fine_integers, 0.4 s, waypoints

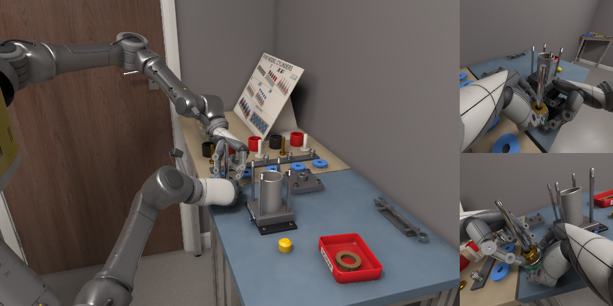R 619 50 16, 31 75 -58, 92 -38 0, 27, tips 14 20 134, 17 78 135, 7 48 68, -11 47 60. L 623 58 50, -33 -51 -79, -83 55 -1, 17, tips 15 -27 134, 17 -72 135, 7 -48 68, -11 -46 60. Base. Camera 444 -741 500, 21 89 -42, 97 -24 -2
61881,5027,1599,-20115,-13467,-10330,2665,1359,2008,13386,1714,7750,13541,720,4837,6750,-1062,4680,6029,62271,5833,4951,11991,-22318,4169,1673,1473,-2709,13384,1668,-7174,13491,717,-4829,6774,-1064,-4595,6048,0,0,0

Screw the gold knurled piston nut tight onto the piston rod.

61842,5056,1412,-20204,-13424,-10291,1127,1454,4584,12788,1985,5215,12824,721,4839,6741,-1061,4687,6029,62224,5638,5151,8205,-23651,2857,162,1558,-4060,13055,1835,-6052,13177,717,-4833,6761,-1062,-4708,6030,8,-22,-3
